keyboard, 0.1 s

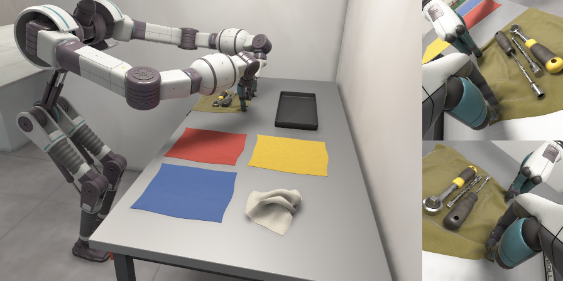R 148 556 1474, 0 100 -1, 27 1 96, 0, tips 21 51 151, 27 64 153, 9 55 79. L 204 556 1661, 1 100 1, 28 -1 96, 0, tips 22 -49 151, 25 -68 153, 9 -56 79. Base. Camera 1435, 0 44 90, 100 0 0

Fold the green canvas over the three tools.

R> r2 s1 L> d1 r1
